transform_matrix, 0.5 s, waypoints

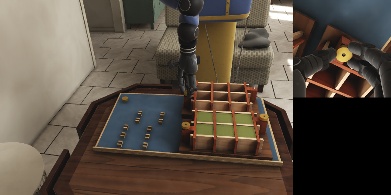R 829 -164 870, 0 0 -100, -93 -38 0, 18, tips 0 -21 176, 15 19 178, -15 20 177. Camera 1769 -151 1493, -81 -16 -57, -14 99 -8
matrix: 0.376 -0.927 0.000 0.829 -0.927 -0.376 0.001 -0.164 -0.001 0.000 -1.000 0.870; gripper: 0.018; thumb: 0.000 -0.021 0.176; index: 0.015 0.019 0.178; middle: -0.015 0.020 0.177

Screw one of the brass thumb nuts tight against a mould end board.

matrix: -0.560 -0.828 -0.002 0.829 -0.828 0.560 0.002 -0.167 -0.001 0.003 -1.000 0.870; gripper: 0.002; thumb: 0.000 -0.004 0.169; index: 0.015 0.006 0.174; middle: -0.015 0.007 0.173
